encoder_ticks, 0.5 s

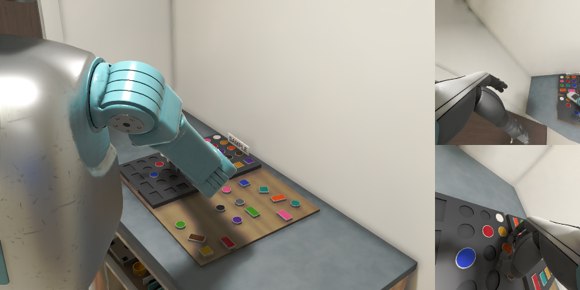R joints 33 25 -46 80 8 -63 45, 542 -221 23, 0 -10 -99, 100 -8 1, 11, tips 18 28 107, 18 64 108, 7 44 63. L joints 117 1 -59 70 66 -113 60, 473 -8 598, 0 0 -100, -100 0 0, 96, tips 15 12 123, 21 -106 124, 4 -106 125. Torso joints 436. Base. Camera -668 -440 830, 86 7 -51, 10 -99 3
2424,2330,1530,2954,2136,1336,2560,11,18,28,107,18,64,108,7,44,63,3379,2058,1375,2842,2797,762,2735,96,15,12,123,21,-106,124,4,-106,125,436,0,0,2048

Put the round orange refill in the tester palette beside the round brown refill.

2424,2328,1529,2947,2135,1342,2560,0,17,33,104,19,57,105,7,44,63,3379,2058,1375,2842,2797,762,2735,96,15,12,123,21,-106,124,4,-106,125,436,0,0,2048
